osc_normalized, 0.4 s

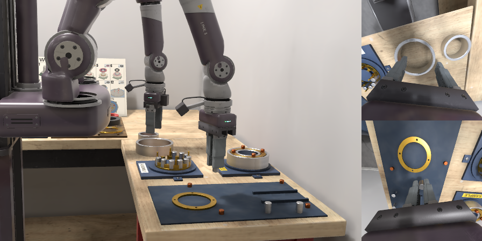R 397 -220 93, 2 -1 -100, -26 97 -1, 15. L 309 236 80, 0 0 -100, 41 91 0, 73. Base. Camera 108 -1194 390, 20 96 -19, 98 -19 4

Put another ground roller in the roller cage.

[-0.160, 0.593, -0.001, 0.000, 0.000, 0.000, 0.79, 0.000, 0.000, 0.000, 0.000, 0.000, 0.000, -0.56, 0.000, 0.000, 0.000]
